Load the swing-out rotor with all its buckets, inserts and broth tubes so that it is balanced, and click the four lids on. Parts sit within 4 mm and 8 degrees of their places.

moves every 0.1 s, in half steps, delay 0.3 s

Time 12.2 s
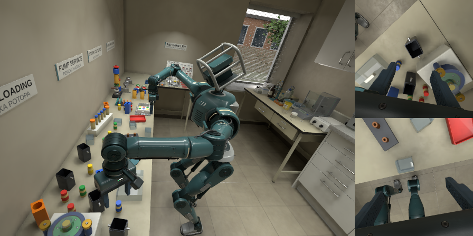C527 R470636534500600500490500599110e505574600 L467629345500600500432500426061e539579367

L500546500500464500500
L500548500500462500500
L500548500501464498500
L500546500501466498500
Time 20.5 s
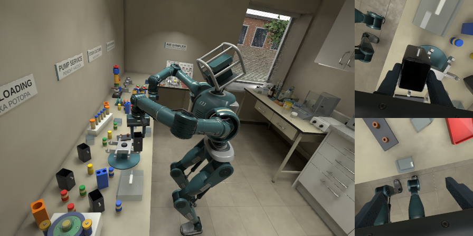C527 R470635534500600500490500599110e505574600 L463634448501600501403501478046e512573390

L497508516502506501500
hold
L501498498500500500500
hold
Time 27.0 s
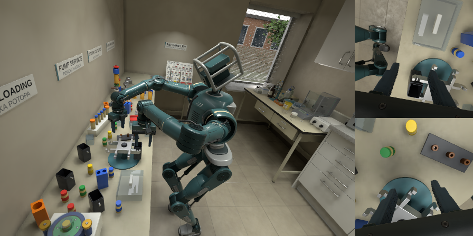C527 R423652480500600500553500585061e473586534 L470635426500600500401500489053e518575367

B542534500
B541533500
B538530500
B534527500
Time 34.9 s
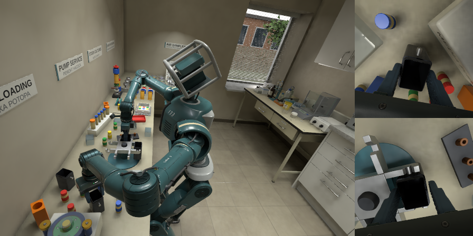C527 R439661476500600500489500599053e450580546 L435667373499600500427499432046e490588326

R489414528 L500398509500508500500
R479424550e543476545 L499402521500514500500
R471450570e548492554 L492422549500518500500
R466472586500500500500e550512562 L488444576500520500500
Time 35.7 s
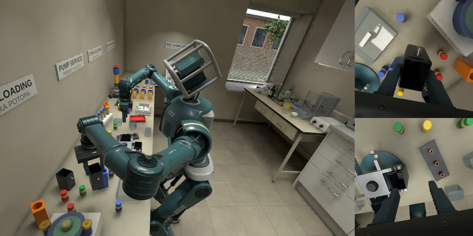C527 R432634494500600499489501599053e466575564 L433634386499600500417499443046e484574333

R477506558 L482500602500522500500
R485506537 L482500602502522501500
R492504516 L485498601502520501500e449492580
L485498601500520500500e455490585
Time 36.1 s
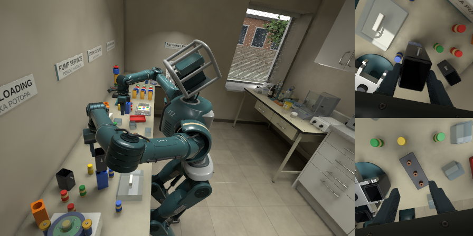C527 R425635513500600500489500599053e474580571 L429634409499600499410499457046e470571348

L486498600500520500500e461494588
L486500600502520501500
L484502594502520501500
R500500500 L486506584500518500500
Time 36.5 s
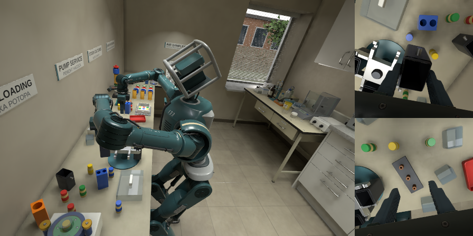C527 R424636516500600500489500599053e474581572 L426634432499600500404499472046e459570367

L491512560500514500500
L494514535501508503500
L496508513
L499502502500500500500
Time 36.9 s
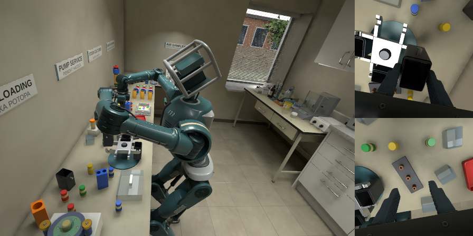C527 R424636516500600500489500599053e474581572 L423635452499600500401499487046e454572384

hold
hold
L499514497
L500534496501500498500
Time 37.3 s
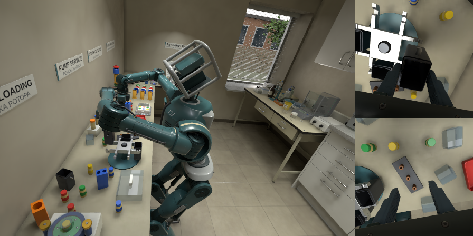C527 R424636516500600500489500599053e474581572 L423637455499600500401499489046e453573385

L499546497
L499552497
L500558500
L500562500
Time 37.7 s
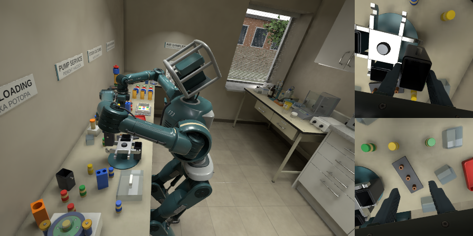C527 R424636516500600500489500599053e474581572 L423642455499600501401500489046e452576385

L500554500
L499542502
L502530501
L500522500
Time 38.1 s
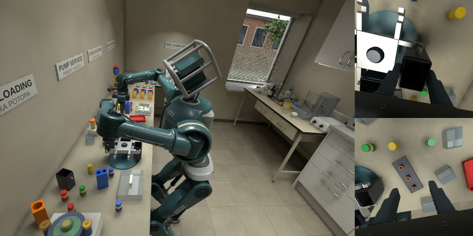C527 R424636516500600500489500599053e475581572 L423655454499600501401500489046e451583386

L500518500
L500514500
hold
hold
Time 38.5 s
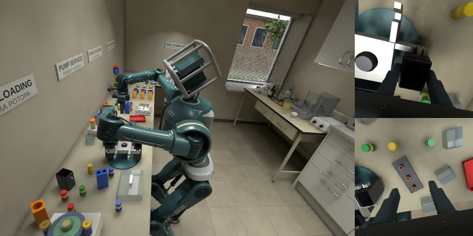C527 R424636516500600500489500599053e475581572 L423662455500600501401500489046e450586386

L500504500500500500510
L500504500500500500507
hold
hold
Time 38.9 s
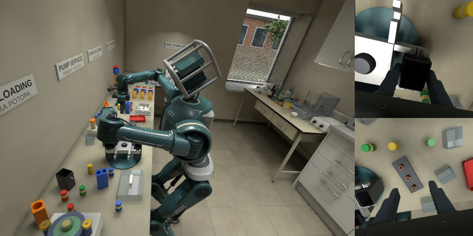C527 R424636516500600500489500599053e474581572 L423663455499600501401499489047e450587386

L500496500
L500476500e504482497
L499456497500504500508e505468498
L493456488500518500500e506476487
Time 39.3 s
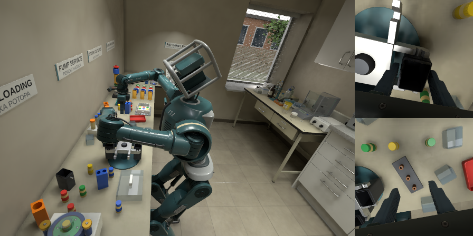C527 R424636516500600500489500599053e474581572 L423663455499600501401499489053e450587386

L486468478500532500500
L482480469501536498500
L478488463500536500500
L477494460500536500500
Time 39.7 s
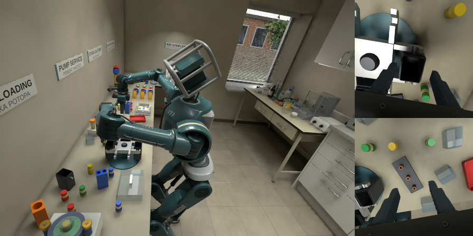C527 R424636516500600500489500599053e474581572 L421655452499600501400499502061e451582384

L477496460500538500500
L477498460500538500500
L477500460500538500500
L475500459500538500500
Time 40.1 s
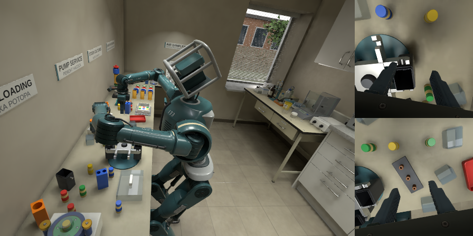C527 R424636516500600500489500599053e475581572 L416653443500600501405499530061e452583377

L475500459500536500500
L477500460500536500500
L477500460500538500500
L477500460500538500500
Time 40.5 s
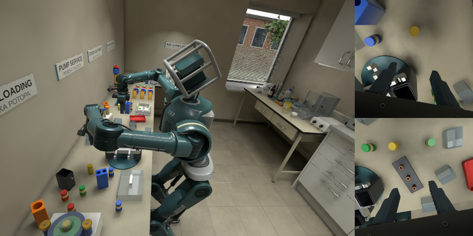C527 R424636516500600500489500599053e475581572 L411653434500600501417499556061e453585372

L477500460500538500500
L477500460500536500500
L477500460500536500500
L475500459499538502500
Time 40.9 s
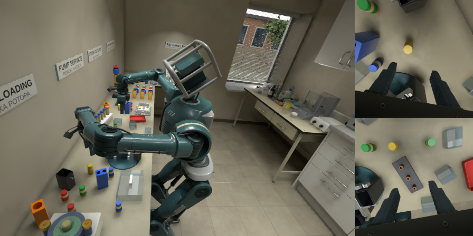C527 R424636516500600500489500599053e475581572 L405653425500600501437500578061e454587368

L476500462499538502500e506500487
L477500460500538500500e505500489
L477500460500536500500e505504489
L475502459500538500500e504506491
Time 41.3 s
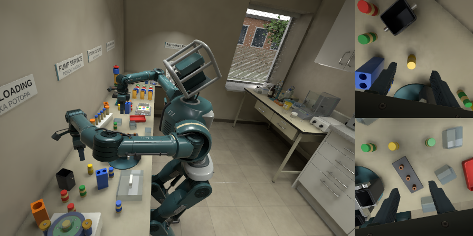C527 R424635516500600500489500599053e475581572 L400653416500600500461500592061e455588365

L476500462500538500500
L477500460500538500500
L477502460500536500500
L476506462501534503500
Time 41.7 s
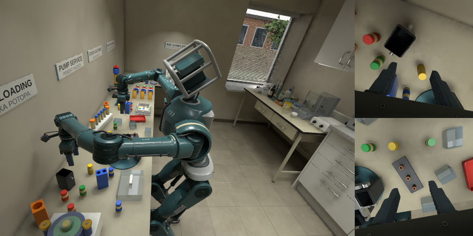C527 R424635516500600500489500599053e474581572 L395653408501600500489500599061e455589363

L479508466501532503500
L485508475500526500500
L493508488500516500500
L497506496500508500500
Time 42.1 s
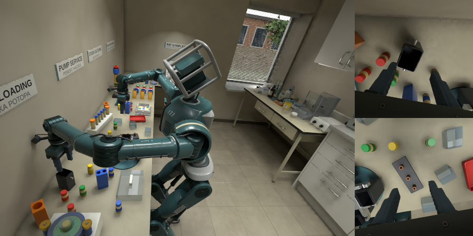C527 R424636516500600500489500599053e474581572 L390654399500600501516499599061e456591362

hold
hold
L501516503497500501500
L502534505
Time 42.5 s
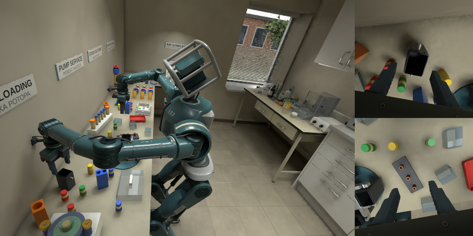C527 R424636516500600500489500599053e474581572 L389655397500600501523499597061e455592362

L502542505
L503540504497502501500
L501536503
L499530502500500500480
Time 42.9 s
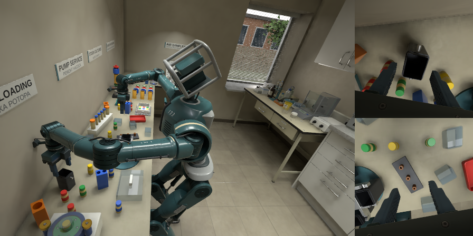C527 R424636516500600500489500599053e474581572 L389661398500600499524501597061e455595363

L500520500
hold
hold
L500500500
